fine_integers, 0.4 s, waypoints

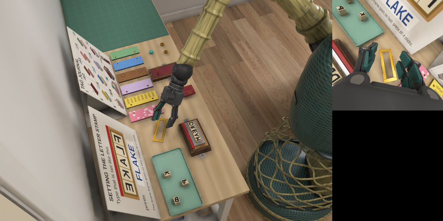R 753 116 90, 33 61 -72, 88 -47 1, 60. Camera 599 847 1203, 11 -57 -81, -99 -10 -6
75345,11579,8999,-22321,-13478,-9013,5999

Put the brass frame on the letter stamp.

77189,11816,4429,-18697,-17087,-7483,6000
